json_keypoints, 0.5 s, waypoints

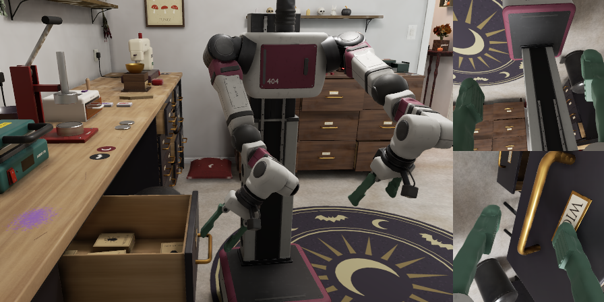R 462 -265 82, -6 -58 -81, -9 -80 59, 56. L 495 117 191, -46 -9 -89, 24 -97 -2, 100. Camera 1282 -347 578, -94 12 -31, 13 99 0
{"right": {"points": [469.6, -194.5, 178.7, 466.0, -233.9, 59.2, 458.8, -295.2, 103.8]}, "left": {"points": [549.3, 128.2, 297.6, 509.1, 59.1, 189.9, 480.1, 175.5, 192.8]}}

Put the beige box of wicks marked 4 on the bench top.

{"right": {"points": [437.9, -226.9, 282.4, 462.4, -226.4, 154.3, 448.0, -320.3, 191.9]}, "left": {"points": [548.9, 128.8, 297.7, 509.2, 59.5, 189.9, 480.0, 175.9, 192.6]}}
